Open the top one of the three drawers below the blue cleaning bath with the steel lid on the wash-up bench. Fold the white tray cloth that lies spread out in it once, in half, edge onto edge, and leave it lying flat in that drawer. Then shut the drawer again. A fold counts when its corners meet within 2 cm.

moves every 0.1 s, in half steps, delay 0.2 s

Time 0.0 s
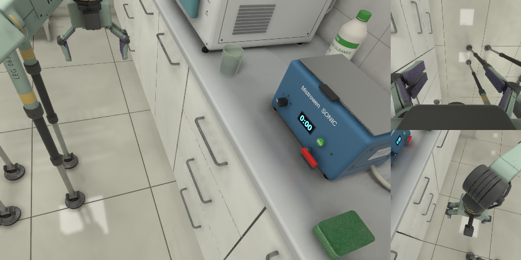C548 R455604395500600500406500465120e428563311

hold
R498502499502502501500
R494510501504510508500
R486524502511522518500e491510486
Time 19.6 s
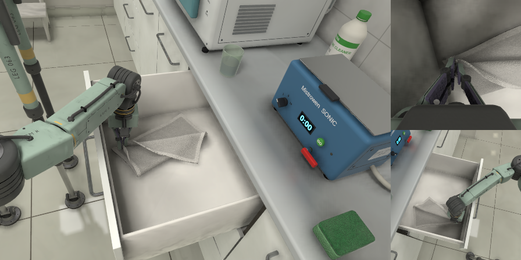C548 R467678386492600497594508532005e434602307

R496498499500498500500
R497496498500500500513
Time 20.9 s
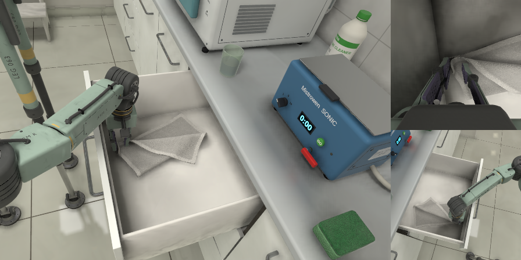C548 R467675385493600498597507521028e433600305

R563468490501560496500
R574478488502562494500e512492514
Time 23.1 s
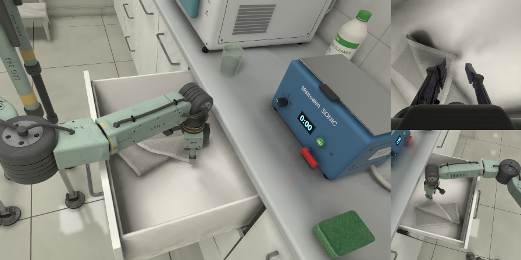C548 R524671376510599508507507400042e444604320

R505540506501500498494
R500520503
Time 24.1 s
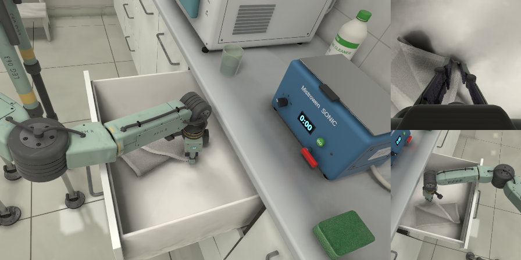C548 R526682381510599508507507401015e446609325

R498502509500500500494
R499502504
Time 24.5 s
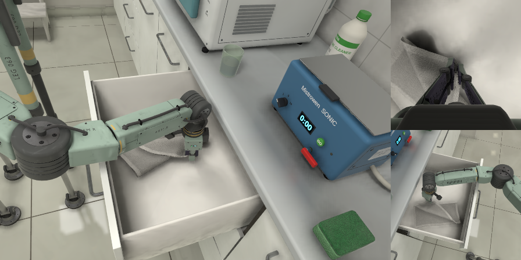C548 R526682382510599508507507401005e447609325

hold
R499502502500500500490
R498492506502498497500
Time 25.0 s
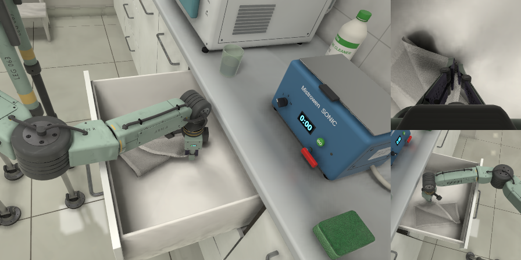C548 R525682383510599508507507401004e447609325

R490440530508486486500e490476477
R487436540508484486500e490472480
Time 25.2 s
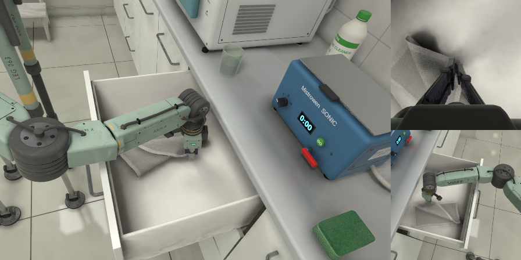C548 R525679384514599510511509401004e445608322

R487434548505484486500e494470488
R485432559507486488500e500472497
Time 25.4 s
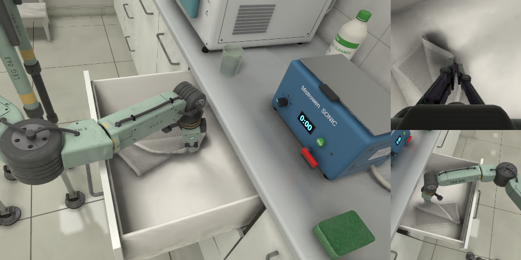C548 R524672388518597514516511402004e444604320

R481430571506486489500
R478454582504486491500
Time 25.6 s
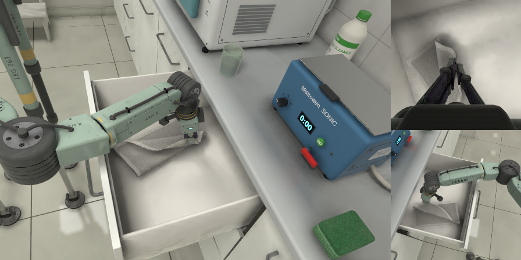C548 R522665393522596517522512403004e444601320

R478498589503484492500
R479542584503484492500e519524534
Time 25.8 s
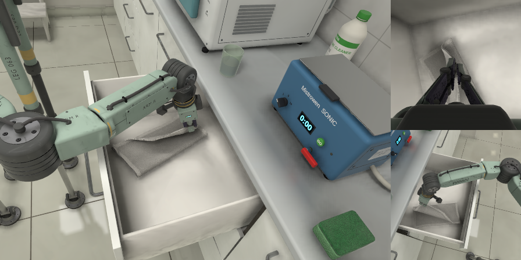C548 R520658401525595520527513405004e445599322

R482560574502486494500e514532531
R487550550502490497500e509528522
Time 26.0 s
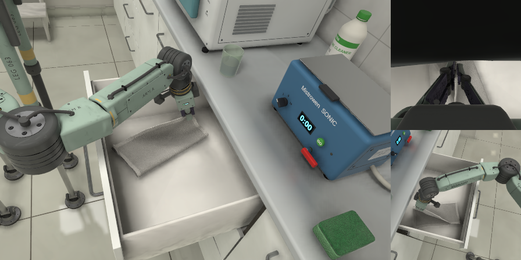C548 R518660410526594522533513406004e447602326

R495526524501494498500e504514511
R499508504
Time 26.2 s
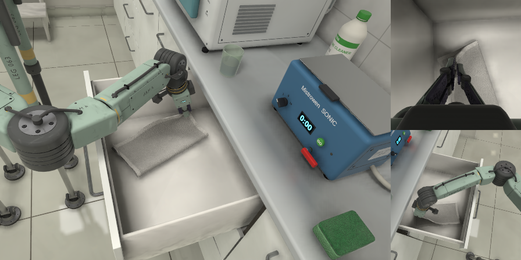C548 R516666417527593524537513408004e449605328

R500498500
hold
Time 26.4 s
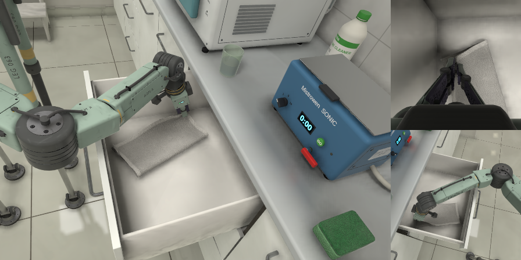C548 R516668419527593524538513409004e449605329

hold
hold
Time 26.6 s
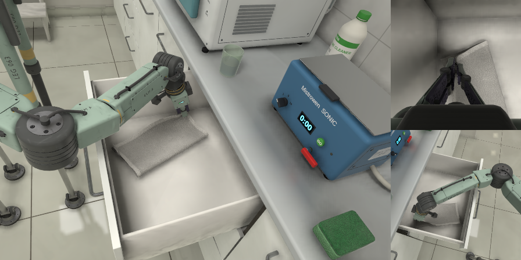C548 R516668419527593525539513409004e449605329

R498512509500496500500
R497524518501492498500
R495538526500490497500
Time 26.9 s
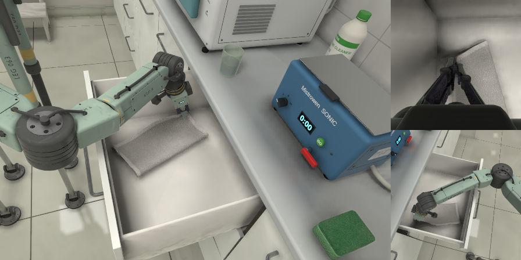C548 R516668419527593525539513409004e449606329

R495542524500490497500
R494542521500490497500
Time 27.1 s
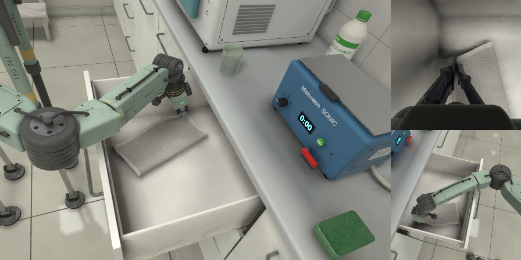C548 R515672422527593526542513410004e449608331

R498534513501490498510e503514510
R498520509501494498508
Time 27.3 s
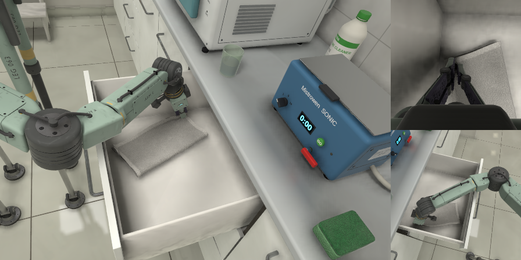C548 R515677424527593526546512412004e450611332

R499504504500498500516
R496496505
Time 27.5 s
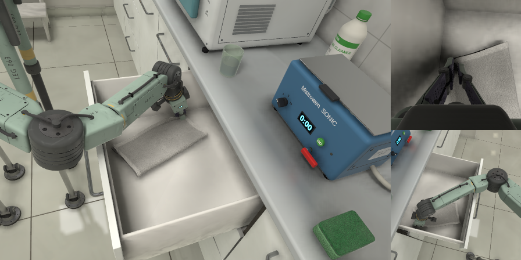C548 R515679425526593527548512413012e450611333

R498496503500500500513
R498496503
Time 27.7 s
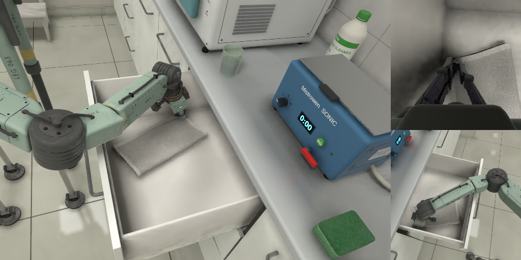C548 R514679425526593527548512413019e450611333

R499494502
hold
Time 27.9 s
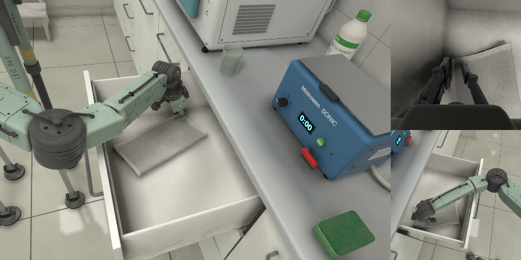C548 R514679426526593527548512413026e450611333

hold
hold
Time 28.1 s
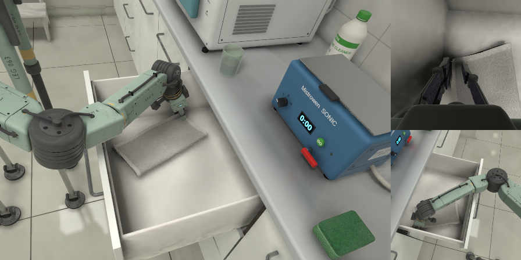C548 R514678426526593527548512413026e450611333

R489482492498496503503
R476464482494492505505
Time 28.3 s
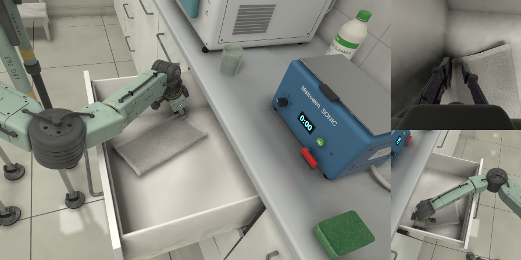C548 R514678426526593527548512413026e450611333

R466452472491490508500
R460450467488490509500e492460477
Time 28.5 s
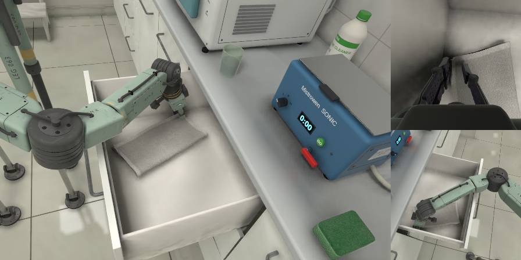C548 R512674424524593526550511414031e450609331

R453444462488492509503e487452468
R447438460490492507505e485450466
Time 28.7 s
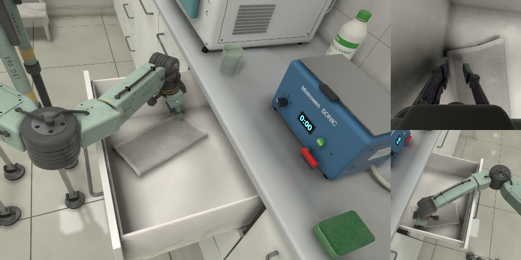C548 R508669421520595524553510416031e449605329

R440432460488490509500
R439428461488490509500
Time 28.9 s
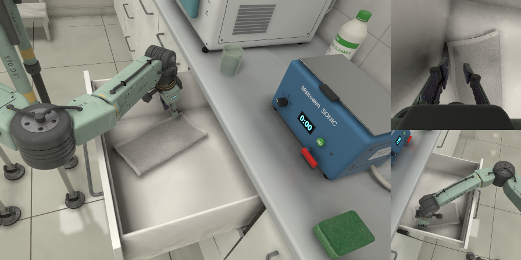C548 R502663417517596521555508417036e447600325

R438426463488492509500
R438424466488492509505e481444478
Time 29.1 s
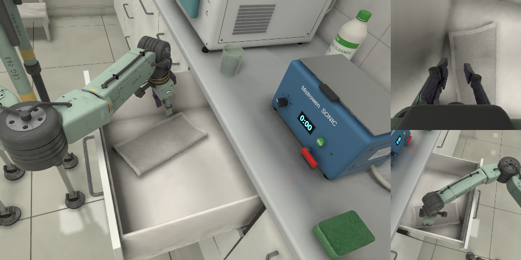C548 R496656413514597517558506419036e445595322

R441422468487490510500
R446424469487490510504
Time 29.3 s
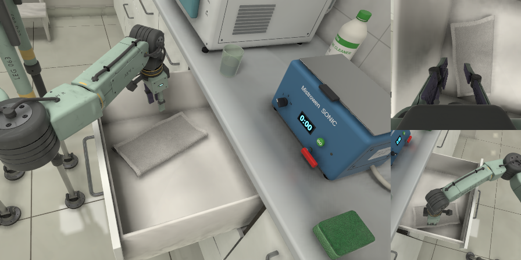C548 R490648409511598514560504420039e443590319

R455432471487490510500
R462438474487492510500
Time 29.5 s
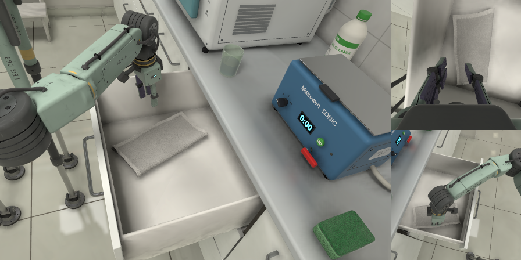C548 R484640406508599510563503422043e441585318

R466444479487492510500e494458505
R470452483488492509500e494458508
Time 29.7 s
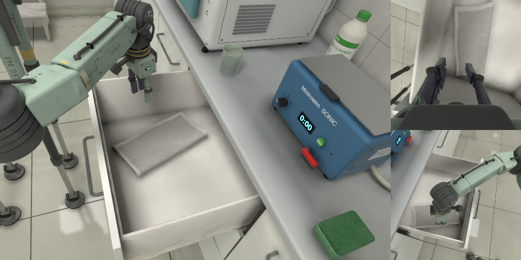C548 R480634403504600506565502424043e440581317

R483472490492494507500e498478506
R495490496496498502503
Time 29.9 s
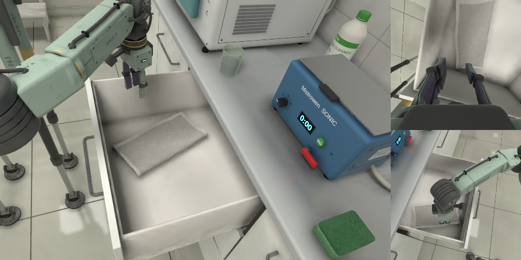C548 R477629401501600502567500426043e439576318

R500500500499500502500
R500500500
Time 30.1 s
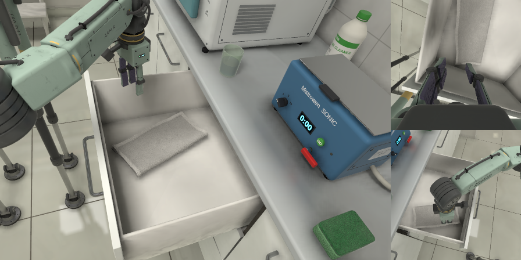C548 R476627400500600500568500427043e439576318

hold
hold
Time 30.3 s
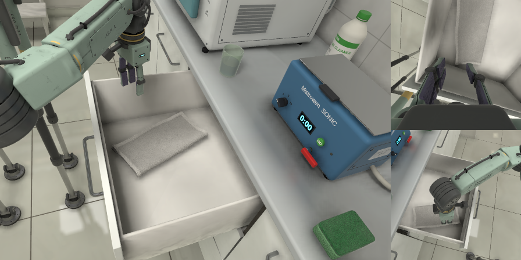C548 R476627400500600500568500426046e440576318

R499498462506508489490
R501496423513516480480
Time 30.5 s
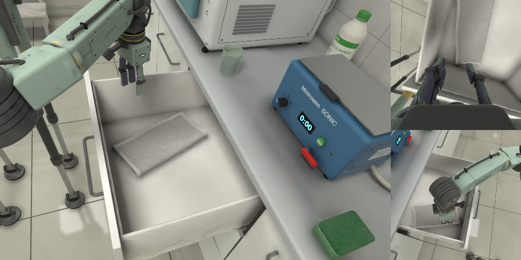C548 R476627400500600500568500426046e440576318

R500494400518522473500e403518389
R501494403518522473475
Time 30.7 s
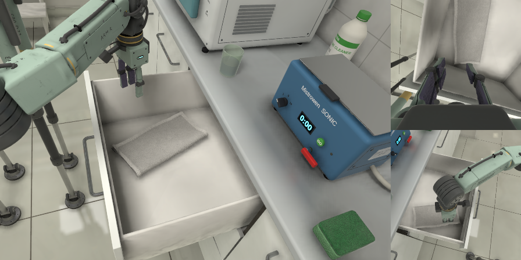C548 R476627393507600504564498423042e433577310

R498494406515522474500
R498496403516522475483
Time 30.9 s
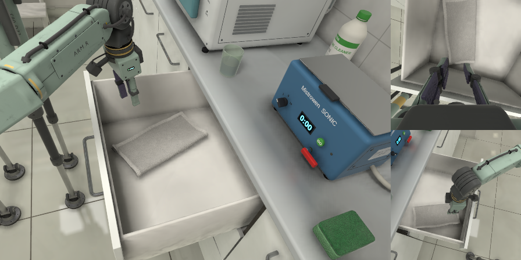C548 R476626383517598509557498418026e423579299

R500496404515522476500e386542432
R500494404514522475488e382546441
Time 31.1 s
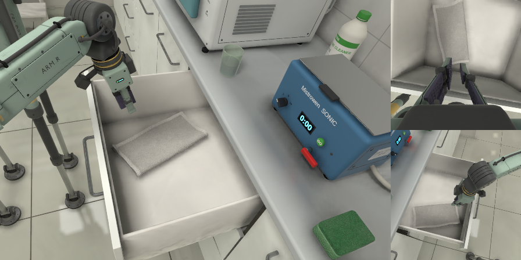C548 R476626373527595513550498414011e411584290

R492494404514522475500e375550450
R483498407514518475500
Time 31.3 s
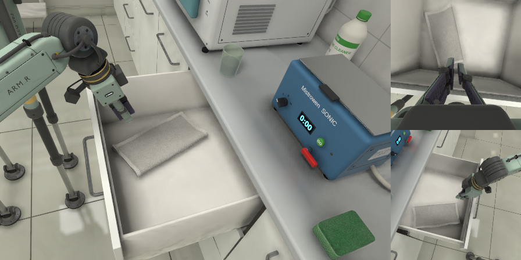C548 R476625363537592516543498410005e399588284

R471502405511510478500
R457504407508504483500
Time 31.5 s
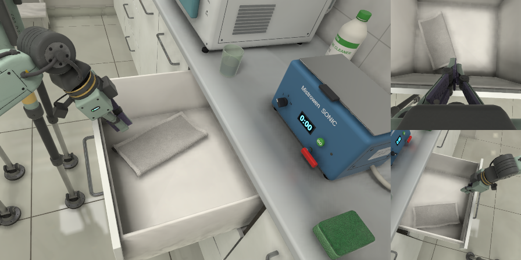C548 R474625353546587518537499407000e386595280

R449504409506500485500
R446508412505500484500e361572515
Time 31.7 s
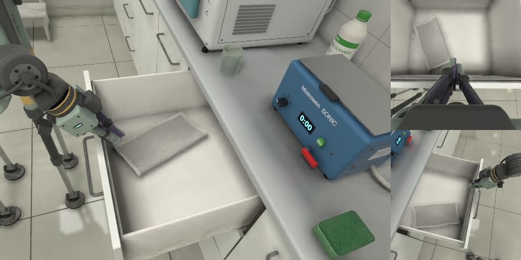C548 R470625344552583520535500406000e371603278

R448514413505500484500
R454524422506500485500
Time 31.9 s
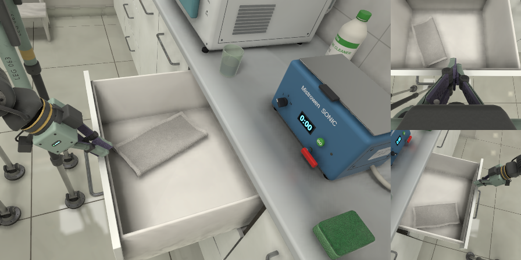C548 R465626334557579521535500406000e357611279

R471546448508500483500
R489570472507500480500
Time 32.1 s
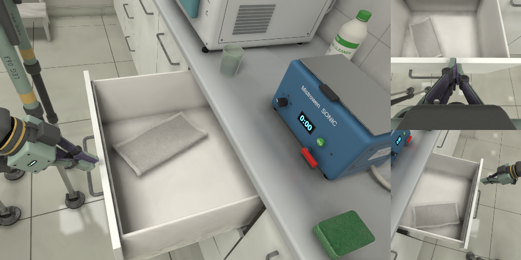C548 R460628326561575523535500406000e345619284

R504590491507500478500e444614571
R510594500507500478500e455604576
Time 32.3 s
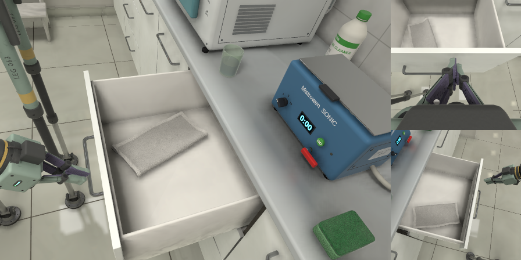C548 R458635323567570526535500406000e337631290

R508562503505500486500
R503524502
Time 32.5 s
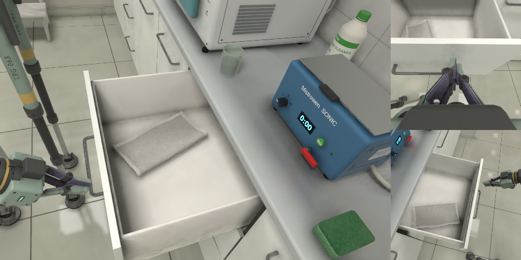C548 R459645322572563528536500407000e332642298

hold
hold
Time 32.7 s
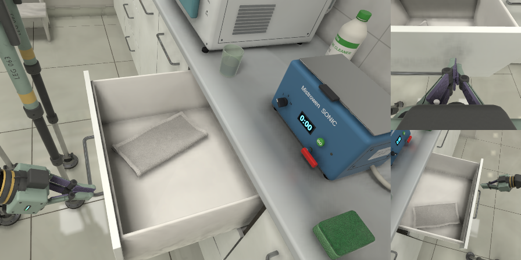C548 R460648323574561528536500407000e331645301

R520500507
R542500517
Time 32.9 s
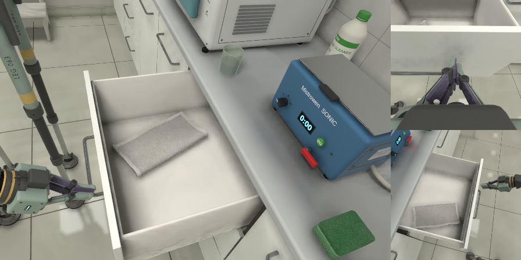C548 R460648323574562528536500407000e331645300

R569500527
R589500532
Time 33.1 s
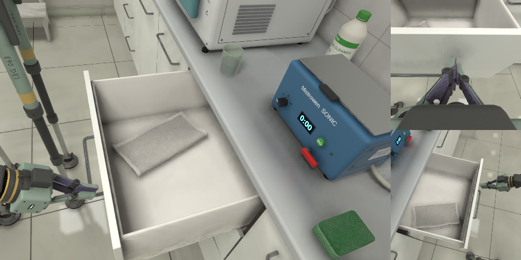C548 R464648324573562528536500407000e336645298

R602500537
R604500538e615492471
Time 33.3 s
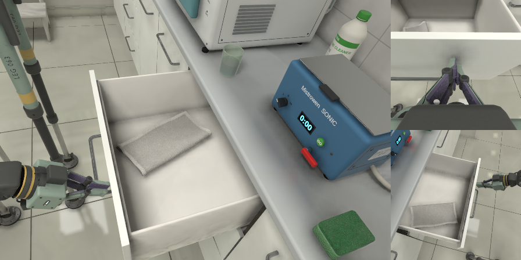C548 R472648328573562528536500407000e346645294

R603500540e611490479
R601500539e611488489
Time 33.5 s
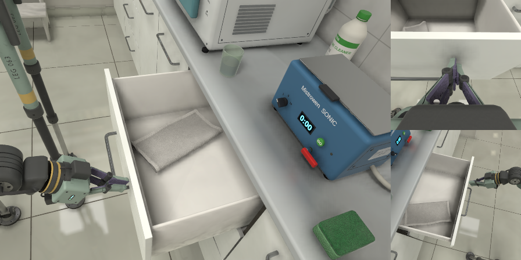C548 R483648332573562528536500407000e358644291

R602500537e610488498
R604500538e608486504
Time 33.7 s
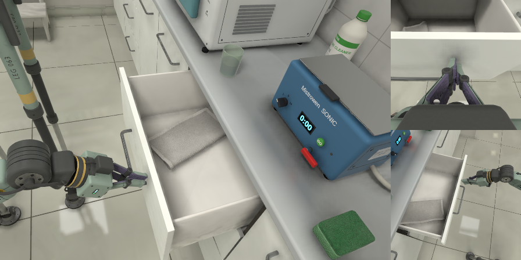C548 R493648335573562528536500407000e369642289

R602500537e601486509
R601500539e601484516
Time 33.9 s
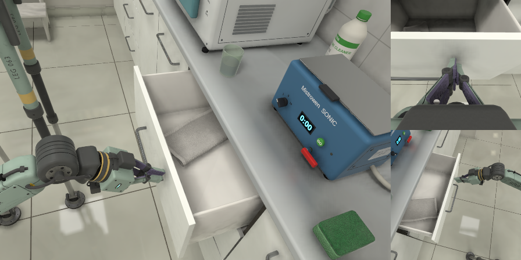C548 R504648340573562528536500407000e381641290

R602500537e600478520
R601500536e594478526
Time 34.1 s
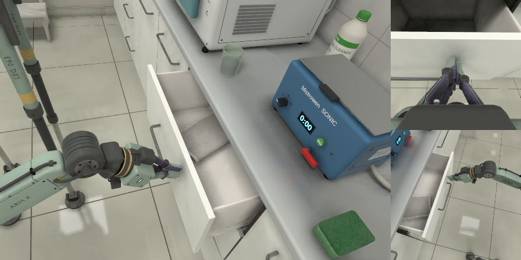C548 R515648344573562528536500407000e392639291

R602500537e593478533
R598500536e588478536
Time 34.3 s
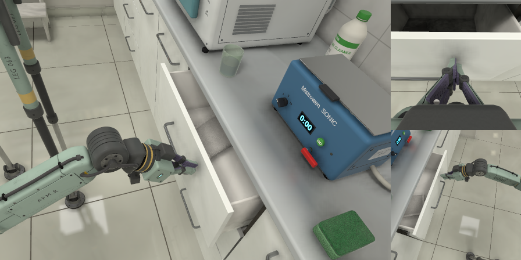C548 R525648347573562528536500407000e402636294

R574500528e564482528
R548500516
